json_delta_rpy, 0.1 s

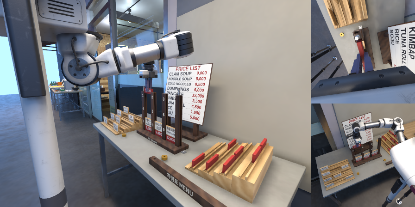R 659 245 308, 1 5 -100, 100 1 1, 9. Base. Camera 131 -537 391, 59 79 -18, 80 -60 -1

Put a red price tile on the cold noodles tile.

{"arm": {"position": {"x": 0.0, "y": 0.4, "z": -7.4}, "rotation": {"roll": -0.2, "pitch": 0.2, "yaw": 0.0}, "grip": 0.00}}
